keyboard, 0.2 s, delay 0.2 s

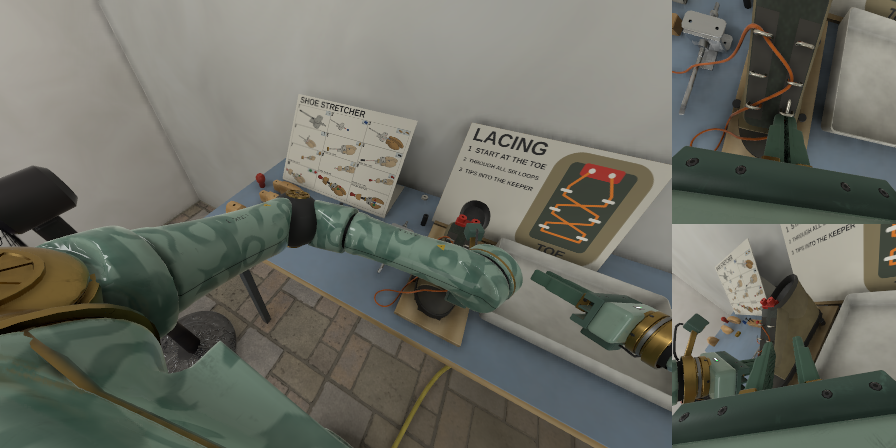R 369 381 234, -30 38 88, 91 37 16, 24. L 254 474 280, 26 85 46, 86 1 -51, 3. Base. Camera 573, 0 72 69, 100 0 0

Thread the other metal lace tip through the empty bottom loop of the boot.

L> z23
